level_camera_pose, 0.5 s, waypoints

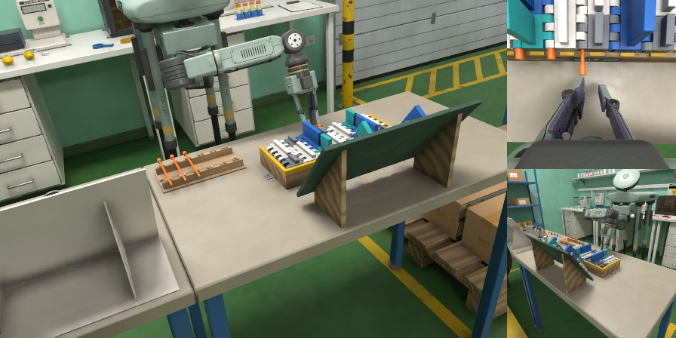R 119 561 1219, 14 94 -32, -91 0 -40, 24. Base. Camera 1462, -5 51 86, 99 10 0
R530640555514594468409500460024 B500500500

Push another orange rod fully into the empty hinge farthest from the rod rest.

R532640549513594469408499460024
